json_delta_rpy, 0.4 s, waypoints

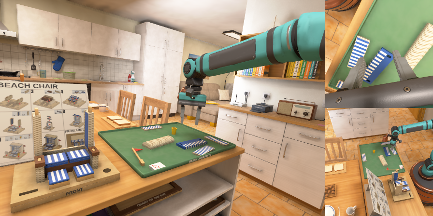R 555 133 952, 0 0 -100, 31 95 0, 52. Base. Camera -127 427 1136, 95 -24 -18, -22 -97 9

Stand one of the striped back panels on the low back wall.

{"arm": {"position": {"x": 21.1, "y": -109.7, "z": -82.5}, "rotation": {"roll": 0.1, "pitch": 0.4, "yaw": -35.9}}}
